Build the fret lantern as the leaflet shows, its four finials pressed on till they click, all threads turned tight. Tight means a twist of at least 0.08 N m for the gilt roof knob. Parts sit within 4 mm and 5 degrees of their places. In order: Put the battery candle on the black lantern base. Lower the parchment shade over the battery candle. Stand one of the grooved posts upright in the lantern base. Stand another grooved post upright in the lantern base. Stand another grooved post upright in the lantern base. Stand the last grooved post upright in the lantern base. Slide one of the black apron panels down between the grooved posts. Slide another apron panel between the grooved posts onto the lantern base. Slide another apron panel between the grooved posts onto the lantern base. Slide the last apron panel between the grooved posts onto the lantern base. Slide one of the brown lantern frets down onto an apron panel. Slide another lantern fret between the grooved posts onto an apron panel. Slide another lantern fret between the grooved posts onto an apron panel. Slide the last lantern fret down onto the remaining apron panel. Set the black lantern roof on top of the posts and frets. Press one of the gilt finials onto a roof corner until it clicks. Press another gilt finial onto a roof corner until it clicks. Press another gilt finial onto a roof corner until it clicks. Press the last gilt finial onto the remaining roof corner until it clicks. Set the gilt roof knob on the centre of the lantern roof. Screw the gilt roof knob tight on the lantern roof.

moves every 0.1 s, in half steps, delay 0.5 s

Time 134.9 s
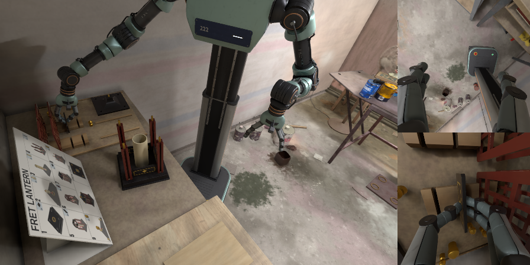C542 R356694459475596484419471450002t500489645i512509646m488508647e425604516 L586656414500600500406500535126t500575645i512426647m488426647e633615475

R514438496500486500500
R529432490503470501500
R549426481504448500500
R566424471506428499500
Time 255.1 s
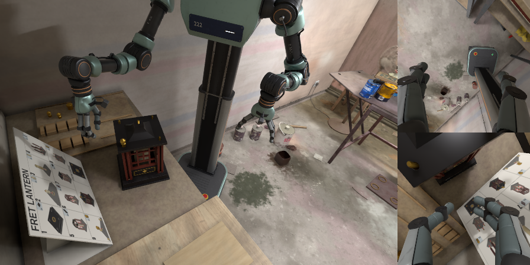C542 R418652402509598485487487402037t500473646i512526646m488526647e446611480 L579656425500600500407500536126t500575645i512426647m488426647e627614487

R428532611510562490500
R431526612510560490500
R429520613509560492500
R426516612510560494500
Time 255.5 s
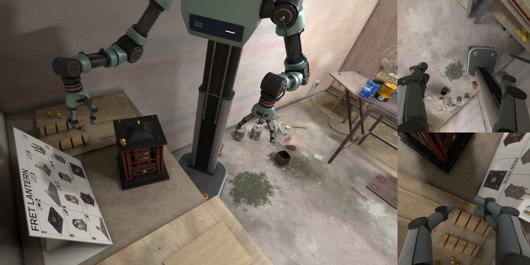C542 R401663423513598485446494416037t500473646i512526646m488526647e432612499 L579656425500600500407500536126t500575645i512426647m488426647e627614487

R426516612510558497500
R426516608510554501500
R424516609509550504500
R428520607508544507500
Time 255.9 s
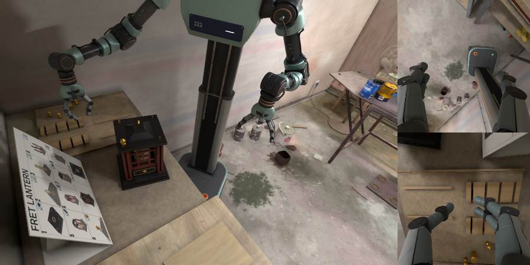C542 R385670446514598486415505448037t500473646i512526646m488526647e421606519 L579656425500600500407500536126t500575645i512426647m488426647e627615487

R429524608510538510500
R437532606511526512500
R444540606512516514500
R462540591512508514500
